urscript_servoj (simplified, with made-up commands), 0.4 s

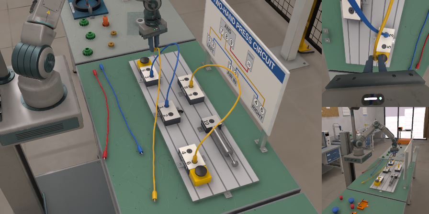R joints -55 49 -47 103 42 48 68, 540 180 942, 1 -6 -100, -98 -19 0, 14. Torso joints 588. Camera 132 -1070 1928, 23 66 -72, 94 -33 0
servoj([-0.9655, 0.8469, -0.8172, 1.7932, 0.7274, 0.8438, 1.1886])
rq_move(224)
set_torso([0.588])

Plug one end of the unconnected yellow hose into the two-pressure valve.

servoj([-0.9834, 1.0259, -0.9207, 1.6480, 0.5583, 0.8192, 1.2302])
rq_move(255)
